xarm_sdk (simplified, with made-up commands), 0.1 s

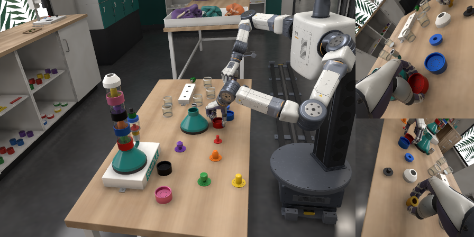R 419 -190 36, 0 0 -100, 77 64 0, 24, tips 15 27 125, 24 66 125, 6 67 125, -10 40 66, -22 39 60. L 581 145 25, 0 0 -100, -41 91 0, 54, tips 15 -11 125, 24 -80 125, 6 -81 126, -10 -40 66, -21 -39 60. Camera 861 1354 756, -6 -87 -49, -99 13 -10
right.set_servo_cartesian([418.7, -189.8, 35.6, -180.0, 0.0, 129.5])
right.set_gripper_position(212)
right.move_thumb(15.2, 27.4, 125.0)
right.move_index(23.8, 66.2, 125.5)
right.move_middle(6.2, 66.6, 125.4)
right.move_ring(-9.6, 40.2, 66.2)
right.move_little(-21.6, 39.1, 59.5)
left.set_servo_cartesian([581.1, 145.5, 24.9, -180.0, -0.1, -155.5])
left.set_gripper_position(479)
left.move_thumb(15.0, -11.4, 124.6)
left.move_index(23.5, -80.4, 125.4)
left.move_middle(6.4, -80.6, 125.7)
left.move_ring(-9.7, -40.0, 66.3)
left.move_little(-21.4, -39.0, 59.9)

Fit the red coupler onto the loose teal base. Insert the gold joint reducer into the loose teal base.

right.set_servo_cartesian([418.7, -189.9, 35.6, -180.0, 0.0, 129.4])
right.set_gripper_position(80)
right.move_thumb(15.2, 31.4, 123.9)
right.move_index(23.8, 65.2, 125.5)
right.move_middle(6.2, 65.6, 125.4)
right.move_ring(-9.6, 40.2, 66.4)
right.move_little(-20.5, 39.2, 59.5)
left.set_servo_cartesian([581.1, 145.5, 25.0, -180.0, -0.1, -155.5])
left.set_gripper_position(350)
left.move_thumb(15.0, -18.4, 123.6)
left.move_index(23.5, -78.4, 125.4)
left.move_middle(6.4, -77.6, 124.7)
left.move_ring(-9.7, -40.0, 64.3)
left.move_little(-21.4, -39.0, 58.9)
